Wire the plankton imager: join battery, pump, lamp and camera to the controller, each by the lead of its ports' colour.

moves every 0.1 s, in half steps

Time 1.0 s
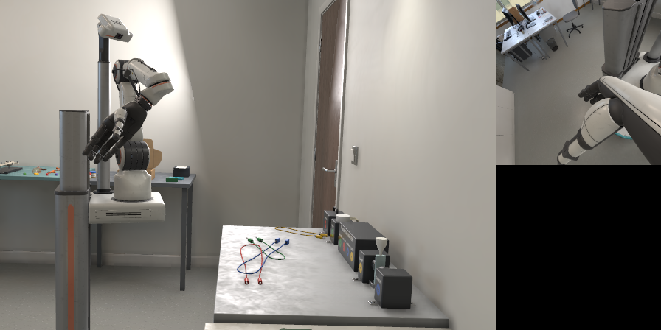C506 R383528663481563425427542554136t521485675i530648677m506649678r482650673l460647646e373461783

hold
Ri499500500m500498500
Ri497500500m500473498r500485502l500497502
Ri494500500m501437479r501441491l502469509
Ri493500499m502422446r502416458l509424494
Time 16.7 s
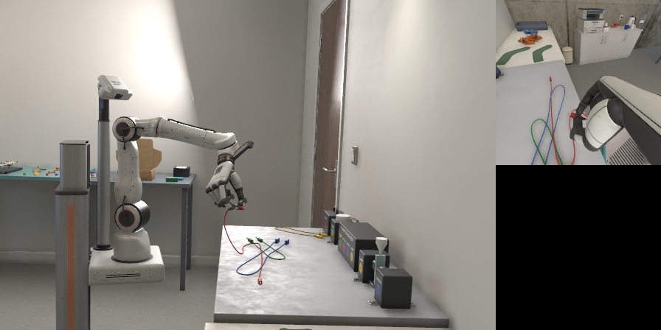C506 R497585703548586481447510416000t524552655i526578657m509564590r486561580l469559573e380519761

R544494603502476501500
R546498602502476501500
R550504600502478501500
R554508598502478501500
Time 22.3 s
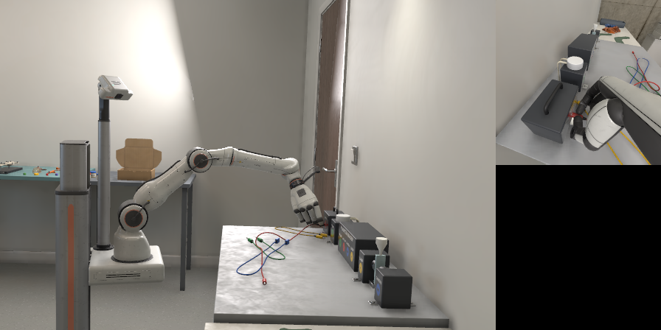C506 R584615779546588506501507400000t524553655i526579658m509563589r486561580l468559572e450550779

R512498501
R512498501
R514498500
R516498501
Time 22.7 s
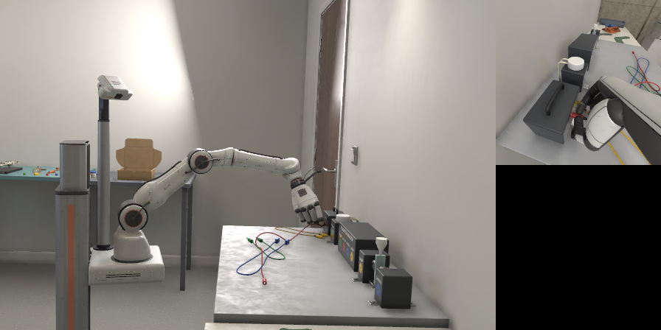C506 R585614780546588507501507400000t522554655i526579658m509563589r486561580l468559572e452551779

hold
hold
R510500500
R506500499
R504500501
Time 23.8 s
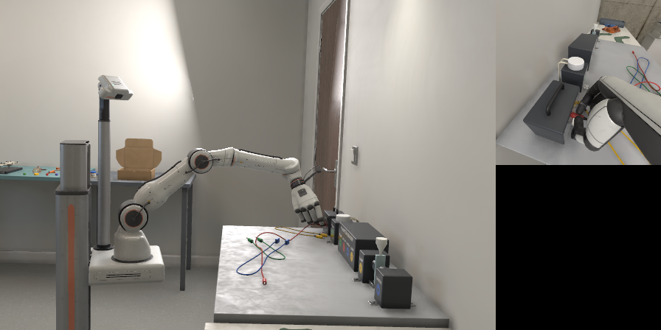C506 R585614780546588507501507400000t522553655i526579658m509563589r486561580l468559572e451551779

R500502500500500500500
Rt500498500i499502500
Rt500497500i499503500
R500502500t500494500i499507500m500499502r500499502l500499502
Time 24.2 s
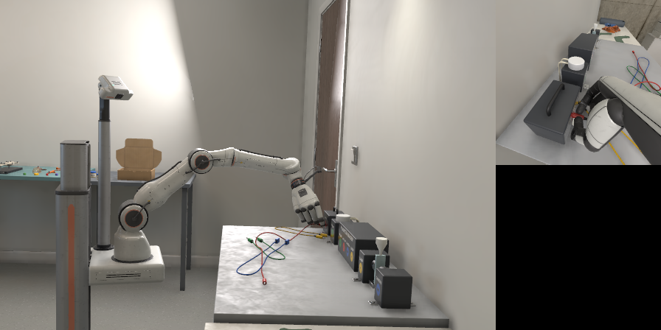C506 R585615780546588507501507400000t522551655i526581658m509563589r486561580l468559572e452551779

Rt502491500i499509499m500499508r500498506
Rt502495500i499506499m500499508r500498505l501498507
Rt502499500i500501499m500500509r500498509l501499504
R497496498i500499500m499500508l502497505
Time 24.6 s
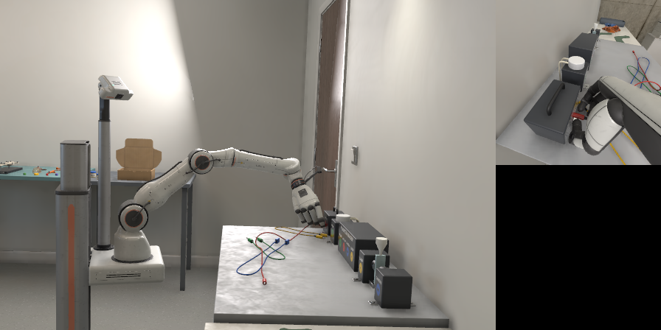C506 R585615780546588507501507400010t524544655i525589657m509562598r486558586l469557578e452551779

R489488498m500500503r500499507l502498504
R479474498t500498500i500502500m500500503r500500503l501498504
R461458497t500495500i499504500m500500503r500500503
R446452490500496500500t500497500i500502500l500500502
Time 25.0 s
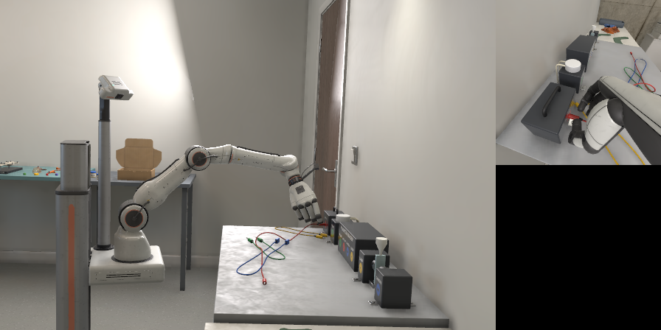C506 R581610779547588507501507400011t524543655i525590657m509562603r486557593l470554582e447546778

R446462475500482500500t500495500i499505500l500501502
R453478458502468501500
R462492452503464499500
R471498454503464499500
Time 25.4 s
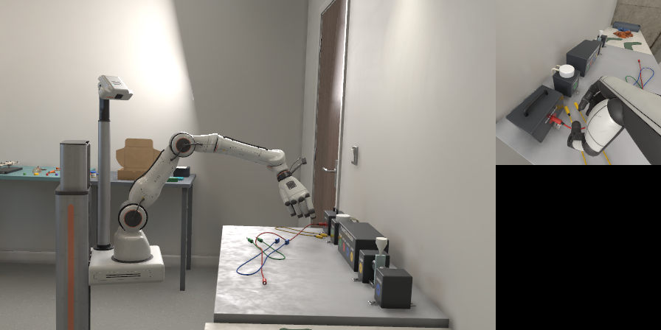C506 R571605773545588516520508402018t524539655i524595657m509562605r486557594l469555584e432532771

R476500454503462499500
R478500454501462498500
R478500454501462498500
R478500454502462501500
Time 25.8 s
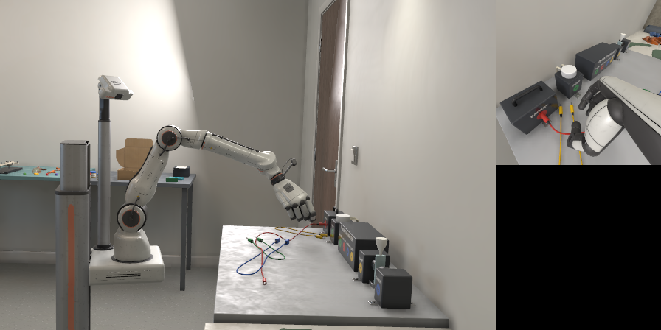C506 R566606764539587529548508413018t524539655i524595657m509562605r486557594l469555584e421526763

R480500455502464501500
R482500456503466499500
R482500459503468499500
R481498460503468499500
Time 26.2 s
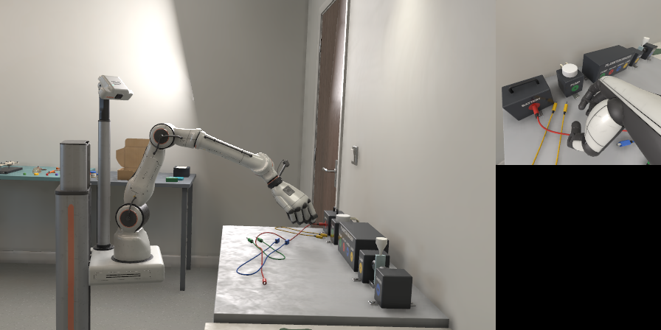C506 R561606755529587539569509428018t524539655i524595657m509562605r486557594l469555584e417524758

R482498463503468499500
R483500464503470499500
R484502463503470499500
R482502459503466499500
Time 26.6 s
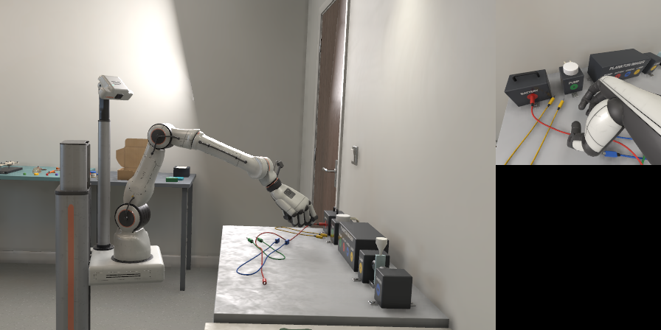C506 R557607748519587546584510446018t524539655i524595657m509562605r486557594l469555584e417525753

R479500456503462499500
R481500458503462499500
R481500458503462499500
R481500458503462499500
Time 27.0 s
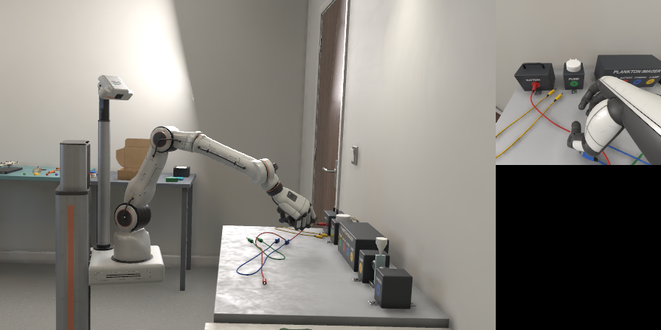C506 R552607738506586551595510472018t524539655i524595657m509562605r486557594l469555584e422528746

R479502456503462499500
R478504458504462501500
R480508462503462502500
R480522469502464501500
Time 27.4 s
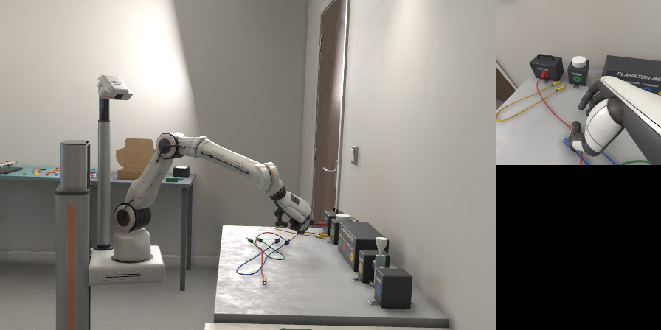C506 R548608729491585551599510500018t524539655i524595657m509562605r486557594l469555584e430534738

R481536482502470501500
R485540497502482501500
R491532506502492501500
R494518508
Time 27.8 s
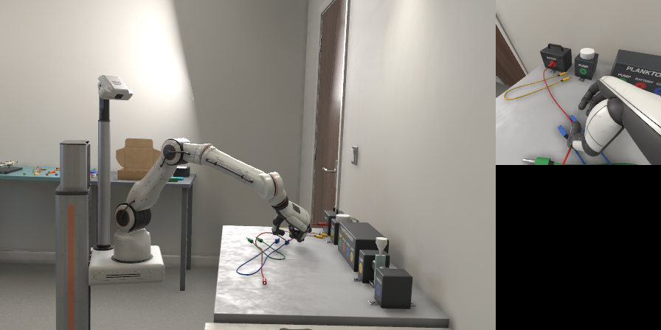C506 R544616728483585550598511515018t524539655i524595657m509562605r486557594l469555584e434538734

hold
hold
hold
hold
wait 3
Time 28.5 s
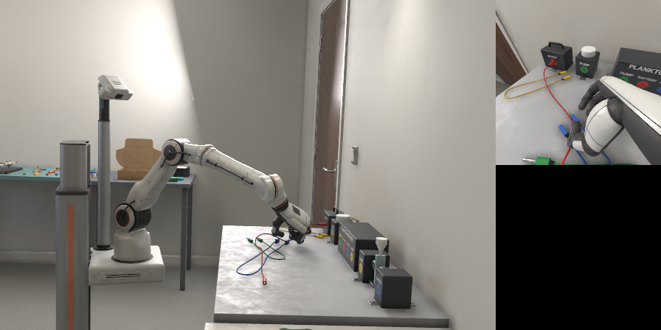C506 R544617728483585550598511515018t524539655i524595657m509562605r486557594l469555584e435538734

R499500516
R500504529
R500508532
R500512522499500497500
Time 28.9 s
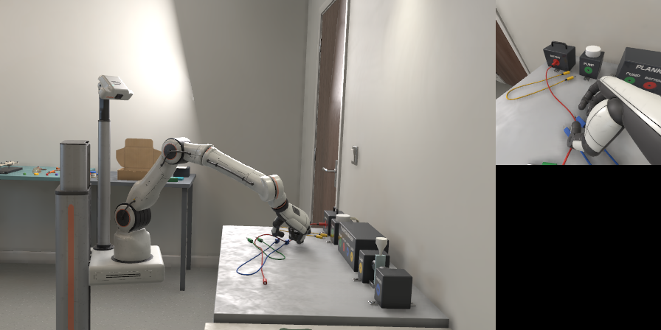C506 R545619733483585550598511515018t524539655i524595657m509562605r486557594l469555584e434537735

R499514512
R501512503
R506506499500500500500
R511500495
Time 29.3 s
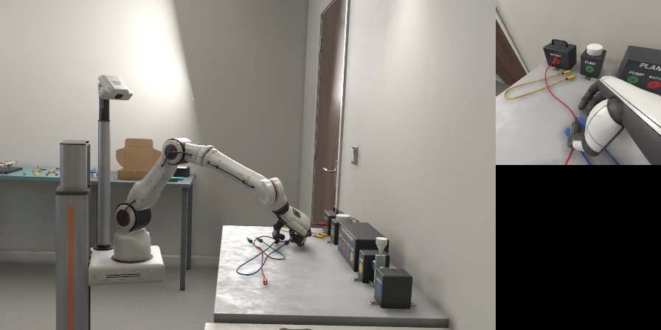C506 R546621734483585550598510515018t524539655i524595657m509562605r486557594l469555584e435538736

R515496493501500498500
R517494492501500496500
R519494494
R519498494501500496500
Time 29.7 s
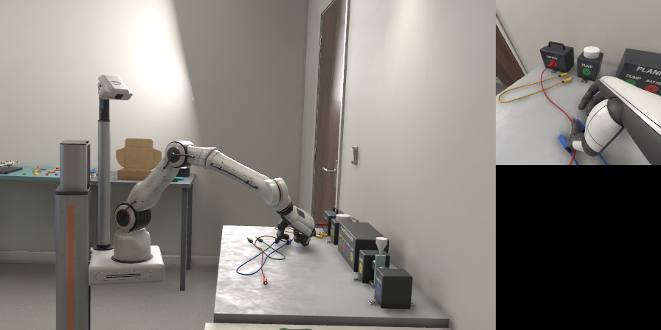C506 R550620732485585550598508516018t524539655i524595657m509562605r486557594l469555584e438540734

R519500494502500494500
R515500493502502494500
R494498501
R476496510
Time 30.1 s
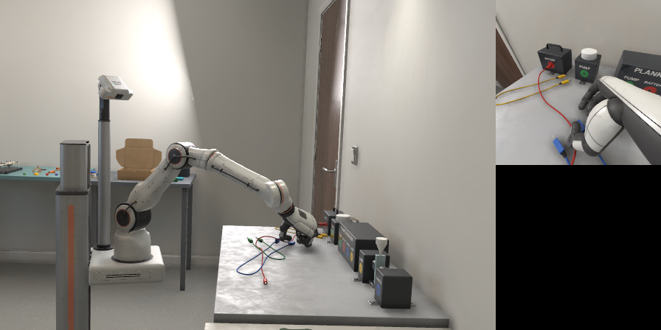C506 R552621731487585551599505515018t524539655i524595657m509562605r486557594l469555584e439542733

R473504511498500499500
R481516506498500499500
R497512501502500494500
R511504495502500489500
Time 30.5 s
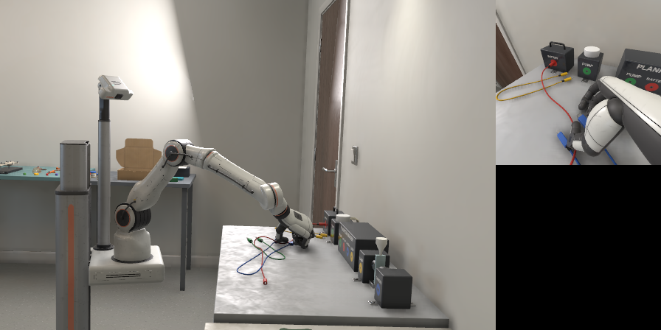C506 R550623732490585551599502515018t524539655i524595657m509562605r486557594l469555584e436539734

R517498492
R516496494
R507486500
R497474501
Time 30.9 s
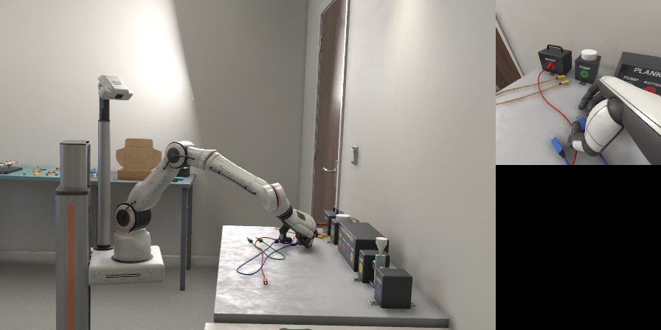C506 R553621731492585552599500515018t524539655i524595657m509562605r486557594l469555584e438541733

R489476488
R486484474
R484490467
R483488464
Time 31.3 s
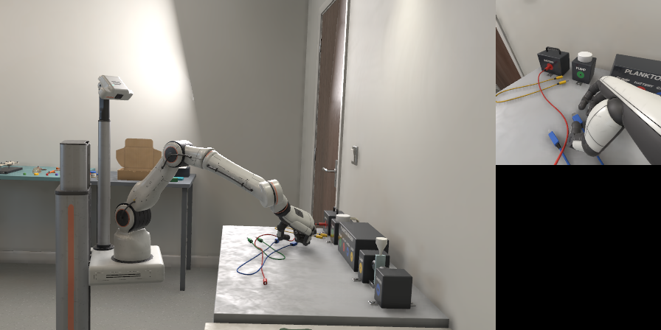C506 R550618725492585551599500515018t524539655i524595657m509562605r486557594l469555584e436540732

R484488467
R486490474
R493494485
hold
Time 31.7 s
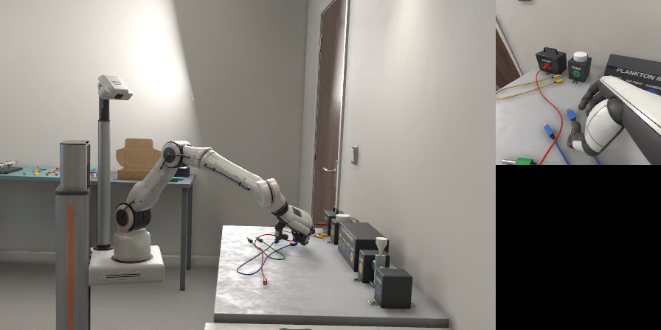C506 R548617721492585552599500515018t524539655i524595657m509562605r486557594l469555584e435540730

hold
R497498501
R497498501
R498500503499504497500
R499502509499508497500
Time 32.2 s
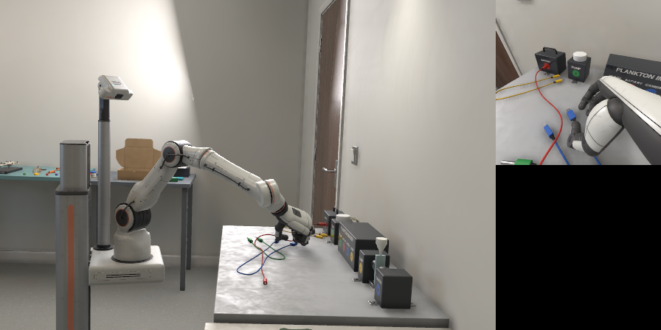C506 R548617721494585552599499513018t524539655i524595657m509562605r486557594l469555584e435540730

R497502512500512500500
R498504511500512500500
R498502511500510500500
R498504511500510500500
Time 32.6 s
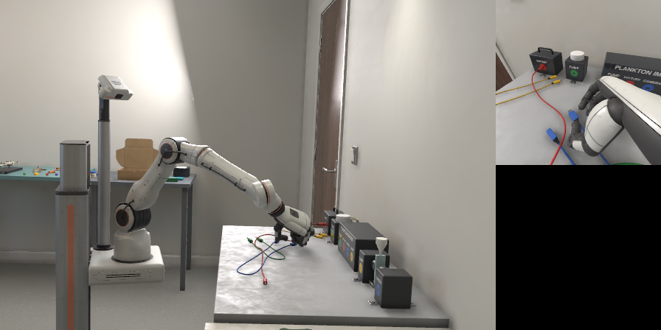C506 R548619723498585552600500505018t524539655i524595657m509562605r486557594l469555584e432537733

R498502511498512499500
R499502509498512499500
R499504509500510500500
R499506509500510500500
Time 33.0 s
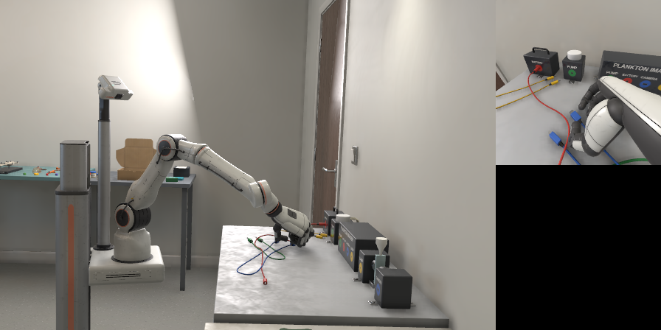C506 R549620725502585552600500497018t524539655i524595657m509562605r486557594l469555584e429534735

R498506506
R498506503498504499500
R498508503
R498508503
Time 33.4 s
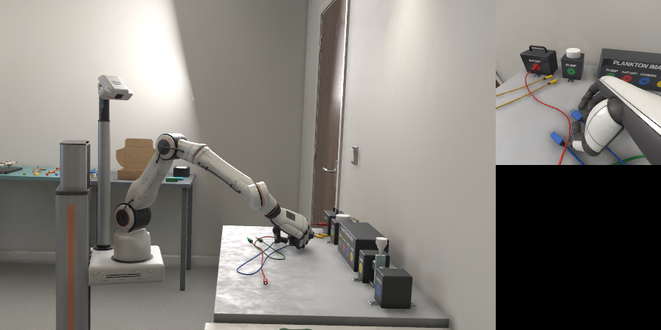C506 R549622726504585552600499494018t524539655i524595657m509562605r486557594l469555584e428533736

R499508502
R499508502
R497508501
R497508501
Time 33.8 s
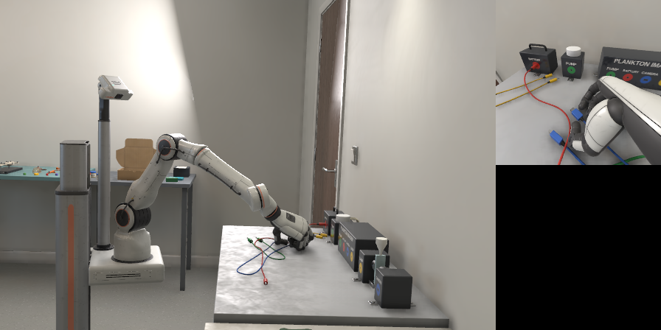C506 R549624726504585552600499494018t524539654i524595656m509562605r486557594l469555584e429534736

R497512501
R497498501
hold
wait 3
Ri500499500
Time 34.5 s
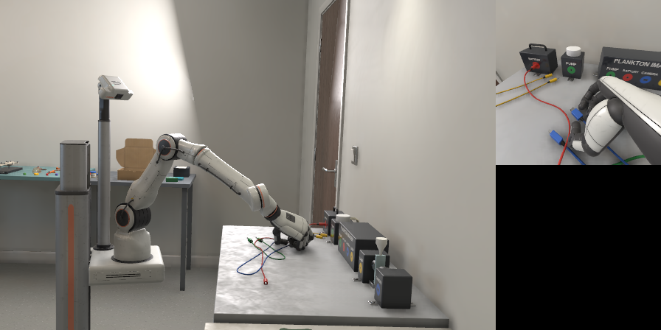C506 R549623726504586552600499494019t524538655i524595656m509562605r486557594l469555584e429534736

R497498501500502500500t500507500i500496500
R497500501500510500500t500508500i500495500
R497500501500514500500t500505500i500495500
R496500502500516500500i500495500
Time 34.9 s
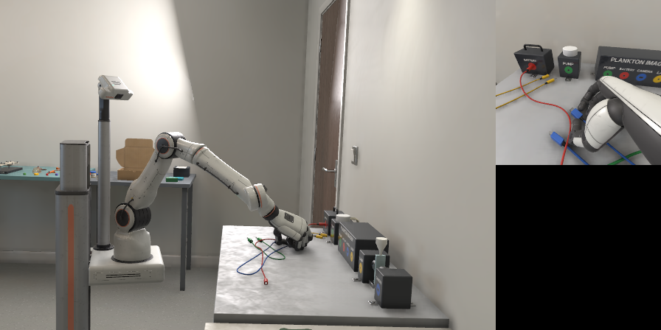C506 R549624726508585552599499487009t524545654i525590656m509562605r486557594l469555584e427532737

R496500502500518500500i501495500
R496500502498518499500t500501500i500495500
R499500502498516499500t500502500i500495500
R499500502498516499500t500503500i500495500
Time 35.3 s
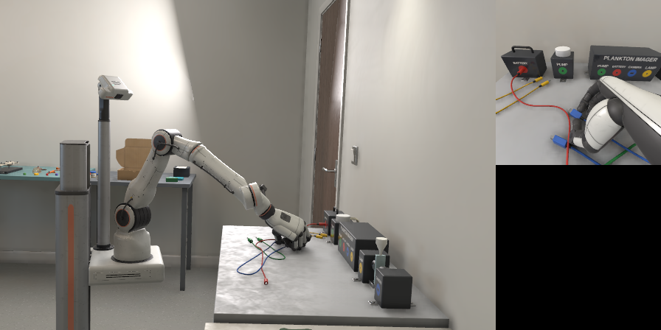C506 R549624726515585550596499474006t524546654i525585657m509562605r486557594l469555584e424530740

R497502501500516500500t500499500i500498500
R496502502500516500500t500502499i500497498m500500499r500500499
R498502503498514499500t501507498i501493497m500500496r500500496l501501497
R498502503498508499500t501511496i502490495m500500495l501501496
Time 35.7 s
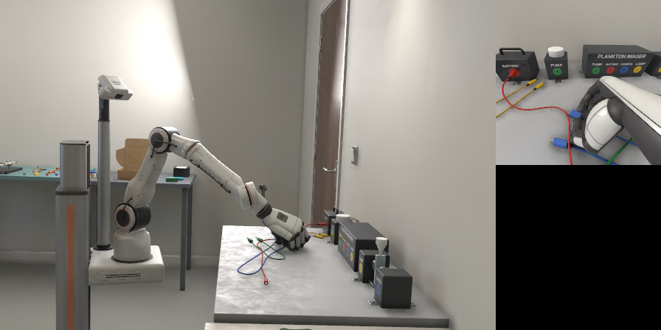C506 R549624726520585548593498463003t524547653i526583656m509562602r486557592l470556583e420528743

Rt501510497m500500495r500500496
Ri502490496m500500495r500500496l501501496
R500500500500500500500m500500496r500500496
Rt501509497m500500496r500501496l501501497
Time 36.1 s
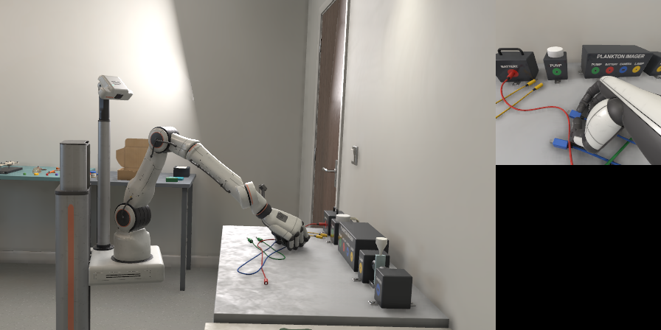C506 R549624726521585548593498463002t524548653i526582657m509562597r486557587l470557578e420527743

Rt501510497m500500496r500501496l500501497
hold
Rm500500496r499501496l500501497
hold
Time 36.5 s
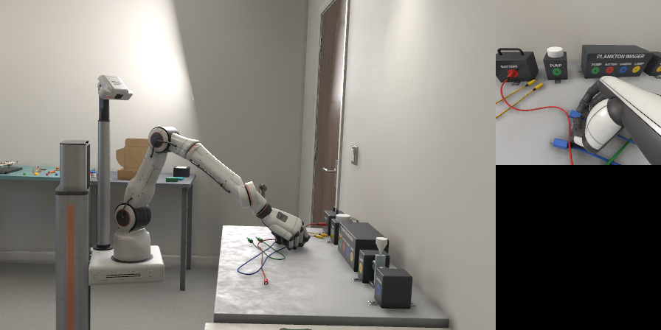C506 R549624726521585548593498463002t524548653i526582657m509562592r486558583l470558575e420527743

R500498500i501489495m500501497r500501497l500501497
R504486498m500502498r500502498
R510470492500502500500i502490495r500502498
R519450479500508500500t501507498i501492496m500501499
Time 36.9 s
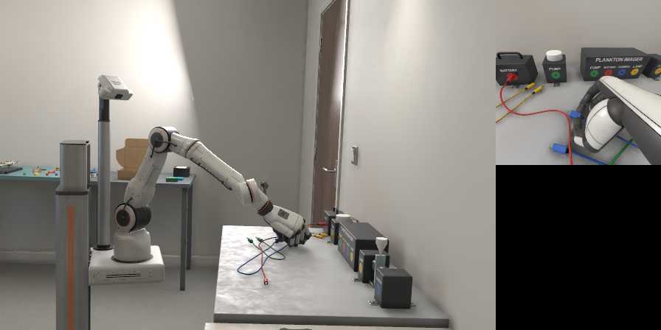C506 R551620724521585548592499461003t524549654i525582657m509564589r486560580l469559572e420527743

R523444467500516500500t501505499i501494497r499502499
R523454453499526502500
R518470445499534502500t501507498i501492496
R517484444499540502500t502508497i502491496r500500499
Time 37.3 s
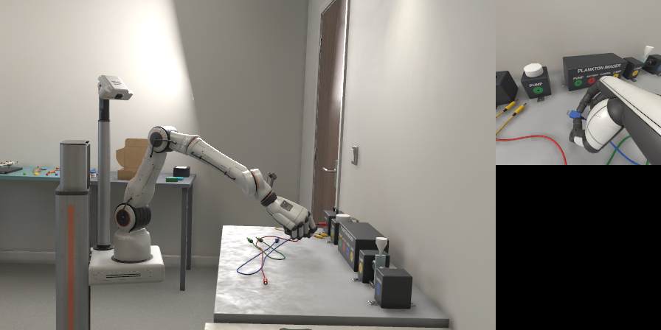C506 R556611713529585543582500443004t524548654i525583657m509564589r485562580l469559572e419527744

R513492446497540501500t502509496i502490495
R512496450497538501500t502510496
R511496452497538501500t502511496i502489494
R511496452498536503500
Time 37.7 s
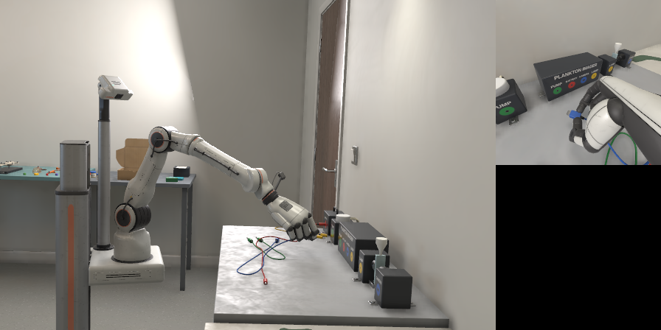C506 R559611702539586533563501422003t524549654i526582657m509564589r486561579l469559572e420527744

R511496452498536503500
R512498450497538501500
R513498449497538501500
R513496449499540502500
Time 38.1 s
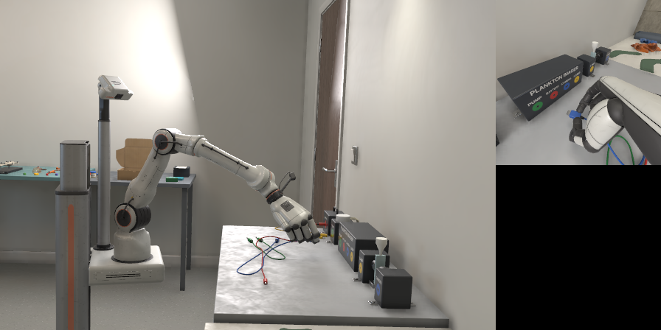C506 R563610690546586522540502408003t524549654i526582657m509564589r486561579l469559572e424529744

R515496447498540503500
R516498448498540503500
R521502449499540502500
R532510457499534502500
